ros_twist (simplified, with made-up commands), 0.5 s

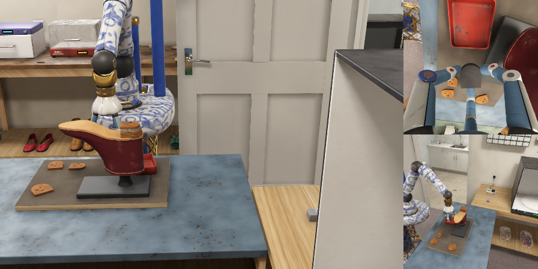R 489 0 144, 0 0 -100, 96 -29 0, 42, tips 0 -28 145, 24 13 145, -28 17 146. Base. Camera 1903 213 721, -93 6 -37, 6 100 0

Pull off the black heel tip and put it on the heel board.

twist: {linear: {x: -0.033, y: -0.058, z: -0.178}, angular: {x: 0.01, y: 0.00, z: 0.17}}
gripper: {position: 0.027}
thumb: {thumb_x: 0.000, thumb_y: 0.000, thumb_z: 0.000}
index: {index_x: 0.000, index_y: 0.000, index_z: 0.000}
middle: {middle_x: 0.000, middle_y: 0.000, middle_z: 0.000}
cmd_vel: {linear: {x: 0.000, y: 0.000}, angular: {z: 0.000}}
